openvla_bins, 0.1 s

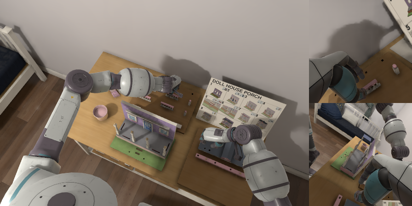R 269 200 1216, 0 45 89, -90 -38 19, 11, tips 22 36 153, 23 80 155, 9 55 93. L 114 -75 1528, -6 46 88, -46 77 -44, 26, tips 21 -35 153, 34 -81 155, 9 -81 154. Base. Camera 1441, 0 -45 -89

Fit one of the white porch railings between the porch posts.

128 128 128 128 128 128 24 128 128 128 128 128 128 128 128 128 128 128 129 128 126 126 56 128 128 128 128 128 128 128 128 128 128 128 128
